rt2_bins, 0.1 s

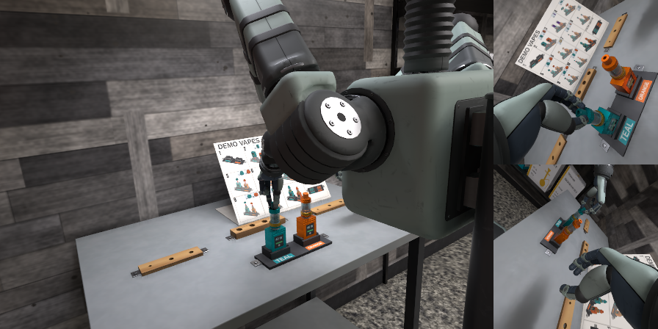R 413 -249 158, 0 0 -100, 26 96 0, 28, tips 13 19 104, 20 60 105, 5 60 105, -9 34 55. L 397 51 153, -1 1 -100, -93 36 1, 10, tips 13 -28 103, 20 -50 106, 5 -52 105, -8 -34 54. Base. Camera -230 507 451, 83 -50 -24, -53 -84 -7

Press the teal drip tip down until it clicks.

0 128 128 128 128 128 128 166 128 128 128 128 128 128 128 128 128 128 128 128 128 128 134 128 128 128 255 129 127 128 128 129 128 128 128 128 128 128 128 128 128 128
